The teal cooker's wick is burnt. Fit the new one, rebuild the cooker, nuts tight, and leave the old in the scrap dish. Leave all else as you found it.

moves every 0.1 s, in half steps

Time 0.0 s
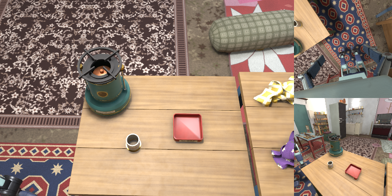C559 R386676278500600500470500405138e302590300

hold
hold
B500502500
B500504500
B501505500
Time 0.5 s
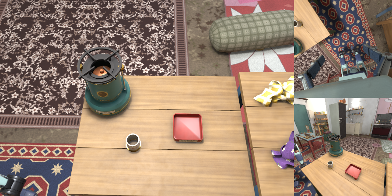C559 R387676280500600500470500405138e302590301

B501506500
B501508500
B501510500
B501512500
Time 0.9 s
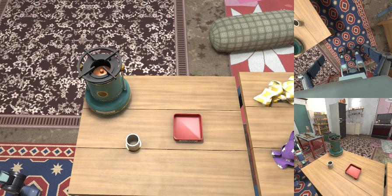C559 R388676283500600500470500405138e304590304

B501514500
B501515500
B501516500
B501517500
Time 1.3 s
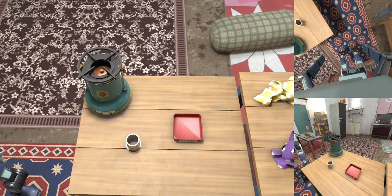C559 R391676289500600500470500405138e306590310

B502519500
B502521500
B502522500
B502523500
